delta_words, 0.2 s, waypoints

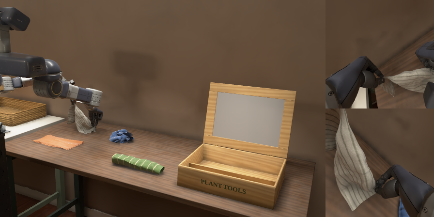R -435 669 2120, 0 100 -1, 35 1 94, 0, tips 13 35 125, 23 47 124, 7 51 126, -10 42 56, -22 41 51. L -582 542 2192, 4 100 8, -46 9 -89, 0, tips 15 -38 125, 17 -51 126, 7 -45 62, -10 -43 56, -22 -42 51. Base. Camera 1538, 1 25 97, 100 -2 0

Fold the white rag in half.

R right 3 up 6 near 2 tipaway 0t503520494i498495498m498490495r500501500l500500500 L right 0t504465483i507532483m500500500r500500500l500500500
